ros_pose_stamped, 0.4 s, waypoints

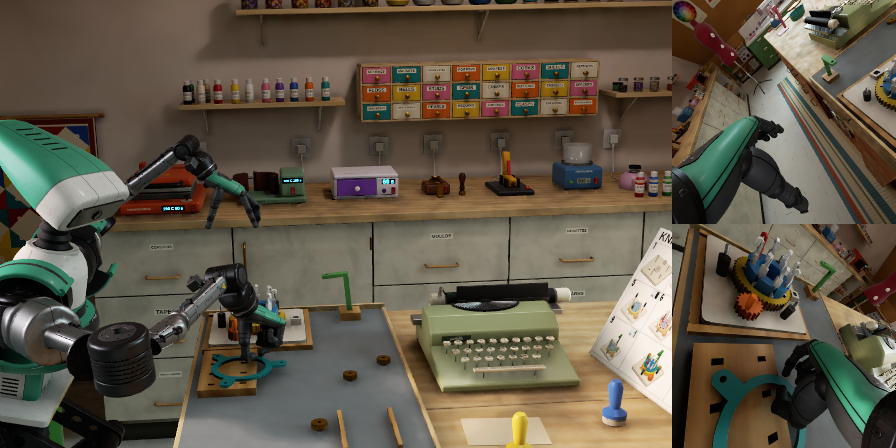R 483 -60 28, 0 -6 -100, 62 78 -5, 7, tips 18 31 106, 20 60 108, 7 45 63, -10 43 56, -22 42 51. L 418 431 200, 0 -1 -100, -100 0 0, 96, tips 15 12 123, 21 -106 124, 4 -106 125, -13 -107 122, -28 -104 102. Base. Camera 527 -1713 701, 7 97 -23, 100 -8 -2
right_pose: {position: {x: 0.4834, y: -0.0597, z: 0.0283}, orientation: {x: 0.330, y: 0.943, z: -0.030, w: 0.009}}
right_gripper: {position: 0.0066}
right_thumb: {thumb_x: 0.0183, thumb_y: 0.0309, thumb_z: 0.1064}
right_index: {index_x: 0.0195, index_y: 0.0600, index_z: 0.1080}
right_middle: {middle_x: 0.0066, middle_y: 0.0450, middle_z: 0.0631}
right_ring: {ring_x: -0.0105, ring_y: 0.0426, ring_z: 0.0562}
right_little: {little_x: -0.0221, little_y: 0.0420, little_z: 0.0507}
left_pose: {position: {x: 0.4181, y: 0.4306, z: 0.2002}, orientation: {x: 0.707, y: -0.707, z: 0.003, w: 0.004}}
left_gripper: {position: 0.0960}
left_thumb: {thumb_x: 0.0151, thumb_y: 0.0120, thumb_z: 0.1231}
left_index: {index_x: 0.0211, index_y: -0.1057, index_z: 0.1242}
left_middle: {middle_x: 0.0040, middle_y: -0.1062, middle_z: 0.1253}
left_ring: {ring_x: -0.0125, ring_y: -0.1069, ring_z: 0.1216}
left_little: {little_x: -0.0281, little_y: -0.1044, little_z: 0.1022}
base: {forward: 0.0000, left: 0.0000, turn_left: 0.000}

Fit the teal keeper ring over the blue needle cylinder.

right_pose: {position: {x: 0.4834, y: -0.0597, z: 0.0563}, orientation: {x: 0.330, y: 0.943, z: -0.030, w: 0.009}}
right_gripper: {position: 0.0108}
right_thumb: {thumb_x: 0.0173, thumb_y: 0.0285, thumb_z: 0.1063}
right_index: {index_x: 0.0181, index_y: 0.0653, index_z: 0.1080}
right_middle: {middle_x: 0.0066, middle_y: 0.0436, middle_z: 0.0733}
right_ring: {ring_x: -0.0103, ring_y: 0.0403, ring_z: 0.0647}
right_little: {little_x: -0.0209, little_y: 0.0397, little_z: 0.0586}
left_pose: {position: {x: 0.4173, y: 0.4314, z: 0.1998}, orientation: {x: 0.707, y: -0.707, z: 0.000, w: 0.000}}
base: {forward: 0.0000, left: -0.0002, turn_left: 0.000}
